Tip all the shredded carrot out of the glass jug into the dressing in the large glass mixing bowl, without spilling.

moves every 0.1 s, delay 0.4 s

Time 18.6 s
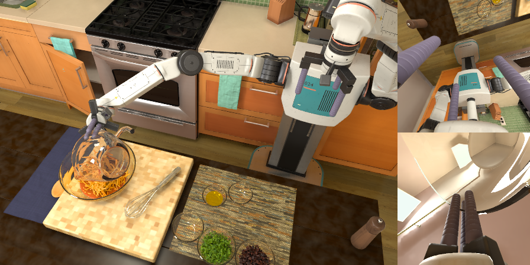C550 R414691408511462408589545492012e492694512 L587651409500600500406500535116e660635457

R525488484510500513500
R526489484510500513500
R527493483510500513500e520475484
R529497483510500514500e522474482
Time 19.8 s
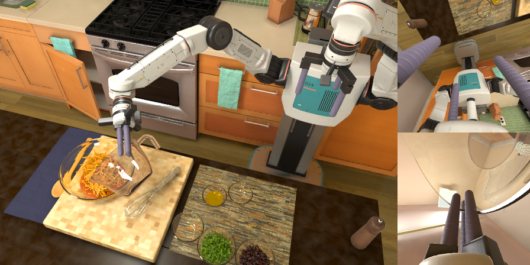C550 R450688384515526405539587530012e521651502 L587651409500600500406500535116e659635457

R545513498507488512500e522491490
R544511502506486512500e520493493
R545510504505486512500e520493495
R546508504505486512500e521493495
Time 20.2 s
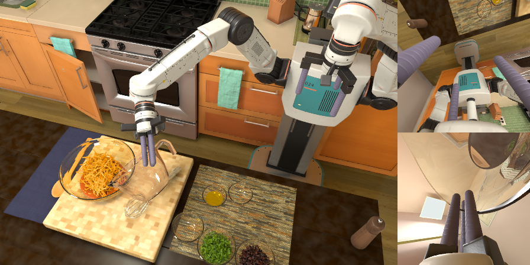C550 R467694380515542411521587545012e533643496 L588651409500600500406500535116e659635457

R546508505505485512500e521493495
R544507506503485512500e521493496
R543508507502485512500e521493498
R542507507502485512500e521494499
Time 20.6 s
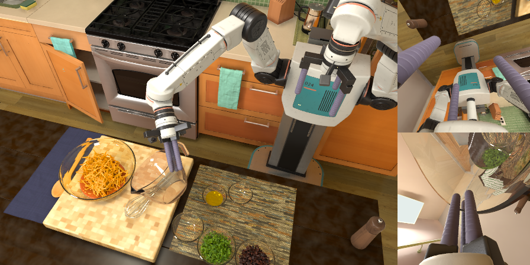C550 R489701380524555420492583555012e546637493 L587651409500600500406500535116e659635457

R541506508502485512500e522495499
R541507509501485512500e522495499
R540507508500485512500e521495500
R538507509500485512500e520496500
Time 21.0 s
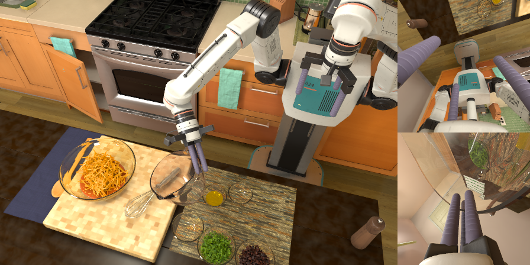C550 R508705382531562428465578553012e556634493 L588651409500600500406500535116e659635457

R536506509499485512500e519496501
R535506509498484511500e518496502
R535505509497484511500e516497502
R534506509497484510500e516498503
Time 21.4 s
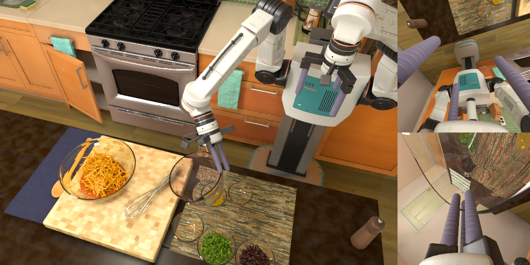C550 R525710386536569437441569542012e566631494 L588651409500600500406500535116e659635457

R534505509497484510500e514498502
R534505508496484509500e512498503
R533504507495484508500e509498502
R534503507496483507500e507499501
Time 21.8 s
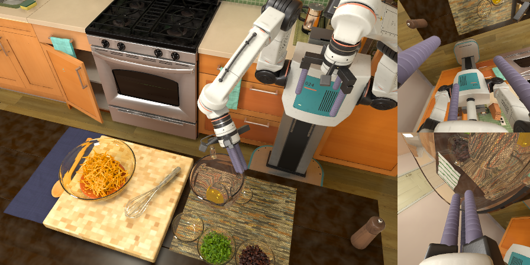C550 R540714389540572443424560523012e573629496 L588651409500600500406500535116e659635457

R533502507496482506500e505500500
R533502507496482505500e504501499
R533500506496482504500e502500499
R533499505497482504500e501501497
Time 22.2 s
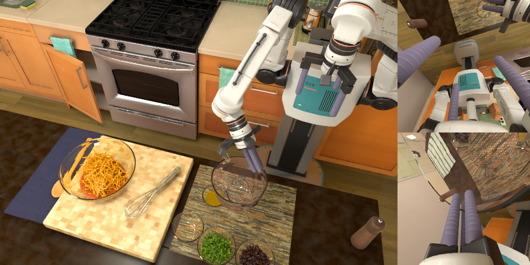C550 R553716392545573449415553502012e577628498 L588651409500600500406500535116e659635457

R533499505498482503500e500502495
R533499505498482501500e498503492
R532502503498482500500e496504488
R532509502498483500500e496507484
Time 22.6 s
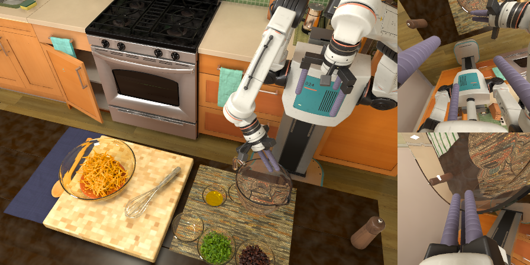C550 R568718394554574461416548475012e578628498 L588651409500600500406500535116e659635457

R530523502498484501500e497510478
R527535501498485501500
R521540500498488500500
R515539500498491500500
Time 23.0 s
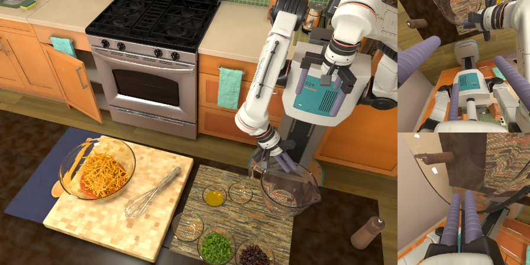C550 R582720396563574477426547452012e577630494 L588651409500600500406500535116e659635457

R510533501498494501500e504514477
R507528501498496501500e507512481
R504523501e502510485
R502518501e498508489
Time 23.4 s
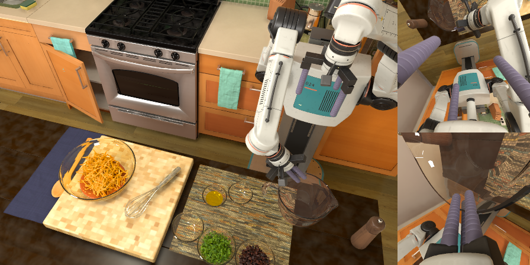C550 R593737396566574491439548437012e575635483 L588651409500600500406500535116e659635457

R500512500e498506493
R500507501e498505495
Re499502497
R501498501e499501498
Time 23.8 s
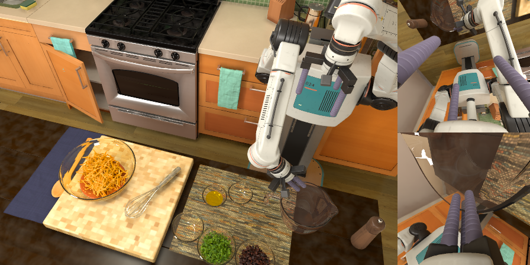C550 R596750396566575495442547434012e576641475 L588651409500600500406500535116e659635458

R501498501498500501500e499501498
Re498501499
hold
hold
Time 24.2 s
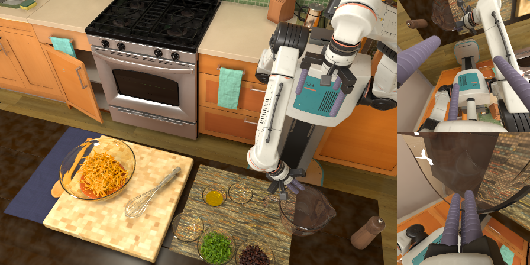C550 R596753396566575495442547434012e576642472 L588651409500600500406500535116e659635458

R501499501500500501521
hold
hold
hold
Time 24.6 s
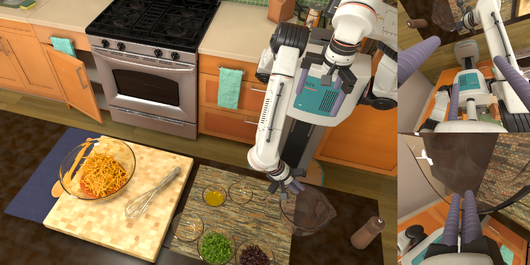C550 R596753396566575495441547434012e576642473 L588651409500600500406500535116e659635457

R500499500499500500500
hold
R500498501
R499494502
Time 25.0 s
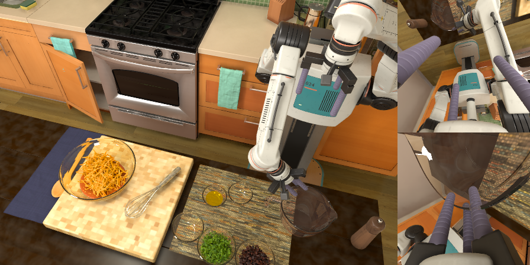C550 R596753396565576495441546434034e577642473 L588651409500600500406500535116e659635457

R496488503
R492479504
R488470505
R485462505e493490516
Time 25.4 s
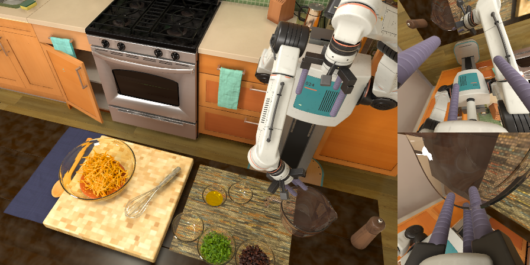C550 R595752396565576494441546434034e576642473 L588651409500600500406500535116e659635457

R484459506500500500540e494491517
R485461506500500500540e492492516
R487467505500499500540e492494512
R491476503500499500540
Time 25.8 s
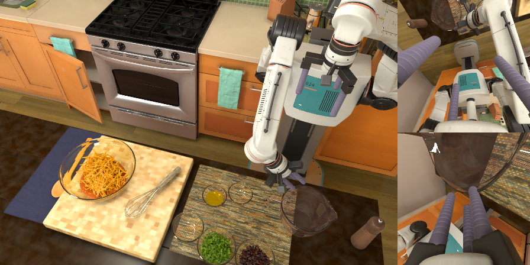C550 R590740398565576494441546434034e574637480 L588651409500600500406500535116e659635457

R495486503501500500540
R499493502500500500540
R501497500500500500531
hold
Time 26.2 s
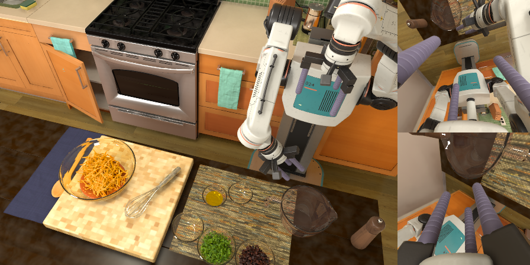C550 R584727399565576494441545433066e572634486 L588651409500600500406500535116e659635457

hold
hold
hold
hold
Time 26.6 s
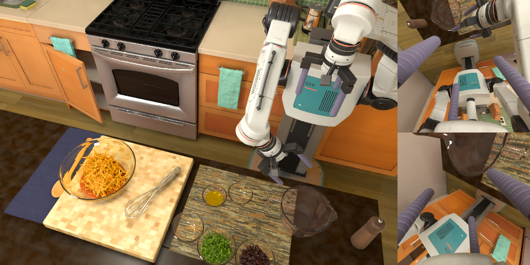C550 R583724400565576495441546434116e571633488 L588651409500600500406500535116e659635457

hold
R500500501
R499501501
hold
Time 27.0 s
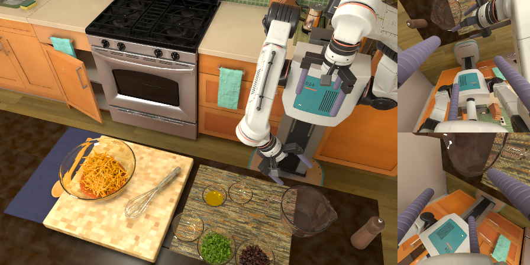C550 R583724400565576495441546434116e571633488 L588651409500600500406500535116e659635457

R501500500
hold
hold
hold
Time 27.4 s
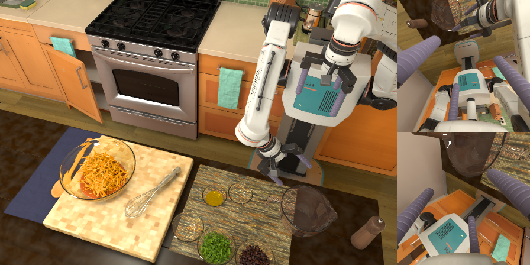C550 R583725400565576495441546434116e571633487 L588651409500600500406500535116e659635457

hold
hold
hold
hold
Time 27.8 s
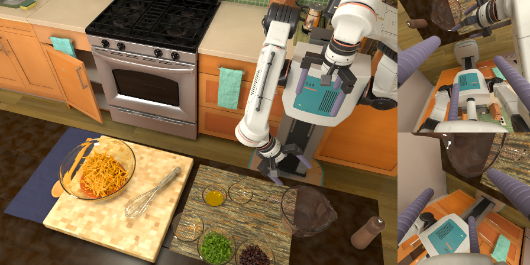C550 R583725399565576495441546434116e571634487 L588651409500600500406500535116e659635457

hold
hold
hold
hold
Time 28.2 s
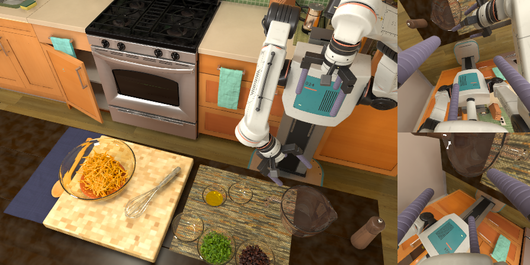C550 R583725399565576495441546434116e571634487 L588651409500600500406500535116e659635457

hold
hold
hold
hold
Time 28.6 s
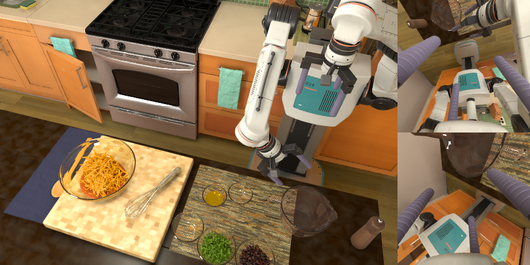C550 R583725399565576495441546434116e571634487 L588651409500600500406500535116e659635457

hold
hold
hold
hold
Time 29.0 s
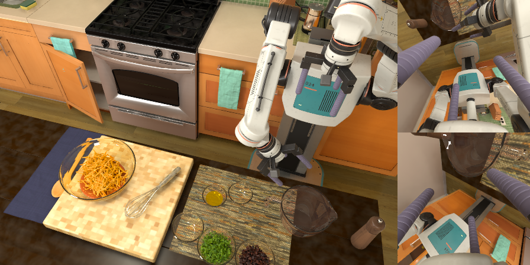C550 R583725399565576495441546434116e571634487 L588651409500600500406500535116e659635457

hold
hold
hold
hold
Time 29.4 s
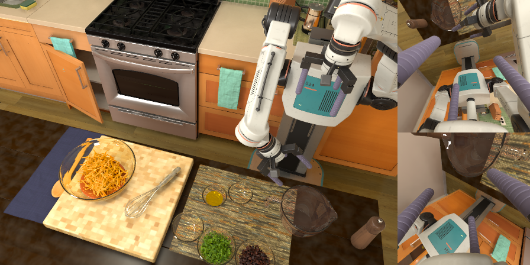C550 R583725399565576495441546434116e571634487 L588651409500600500406500535116e659635457

done
